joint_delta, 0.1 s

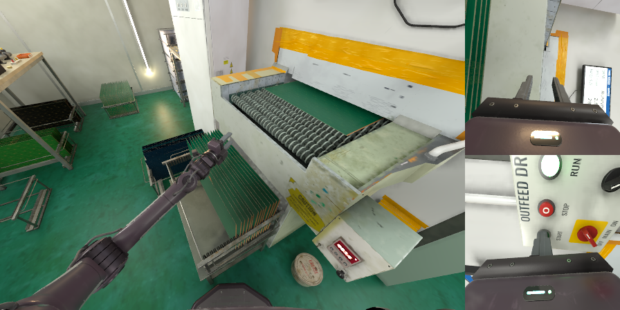R joints 112 91 -63 78 -36 -42 -24, 457 -790 1349, 60 -79 5, -9 -13 -99, 0. L joints 31 20 -45 80 3 1 -53, 702 -7 868, 82 -57 6, -3 6 100, 40. Torso joints 603. Base. Head -2 44. Camera 135 -5 1318, 71 -2 -70, -3 -100 0

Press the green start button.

R499509502518493496511500 L500500500499500500500500 B500500500
